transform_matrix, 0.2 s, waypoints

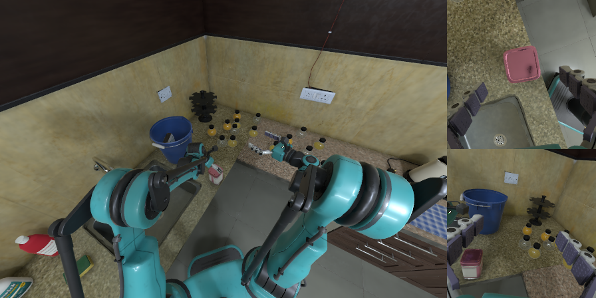R 516 -339 399, 89 43 -12, 44 -90 -1, 116. L 566 -107 180, 22 -29 -93, -80 -60 0, 116. Camera 50 -25 917, 64 -19 -74, -28 -96 0
right matrix: 0.114 0.437 0.892 0.516 0.045 -0.900 0.434 -0.339 0.992 -0.009 -0.122 0.399; gripper: 0.116
left matrix: 0.555 -0.802 0.219 0.566 -0.747 -0.597 -0.294 -0.107 0.366 0.000 -0.930 0.180; gripper: 0.116

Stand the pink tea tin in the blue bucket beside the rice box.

left matrix: 0.548 -0.808 0.218 0.568 -0.750 -0.590 -0.300 -0.109 0.371 0.001 -0.929 0.172
